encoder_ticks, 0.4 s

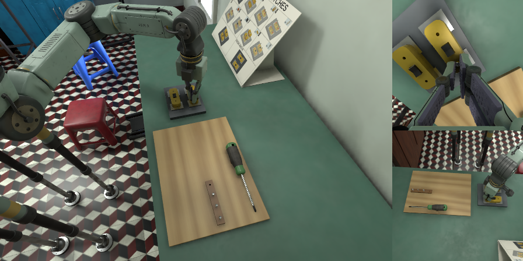R joints -71 98 80 104 -100 -97 82, 687 155 56, 0 0 -100, 90 -44 0, 6. Torso joints 546. Camera 650 -358 552, 5 58 -81, 99 -11 -2
1236,3161,2961,3235,911,939,2982,6,546

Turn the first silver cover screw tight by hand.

1234,3148,2951,3238,920,928,3243,0,546
